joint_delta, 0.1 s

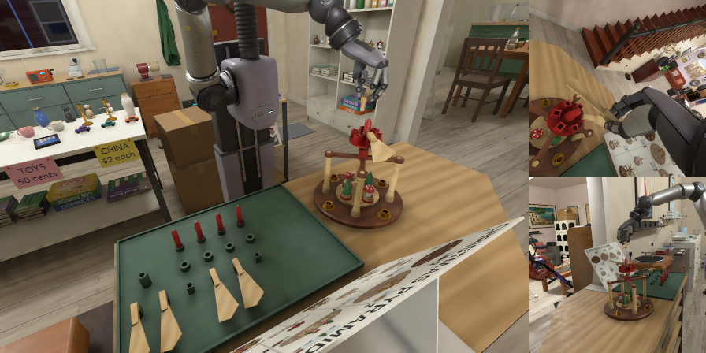R joints 158 10 45 97 -39 -39 30, 473 83 322, -1 4 -100, 88 47 1, 8, tips 12 29 105, 20 50 106, 5 49 106, -9 35 49. Torso joints 744. Base. Camera 869 -360 485, -76 35 -54, 46 89 -7

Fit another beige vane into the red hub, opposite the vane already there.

R445527589517512504382492t501507498i500498499m501497499r500500501 B500500500
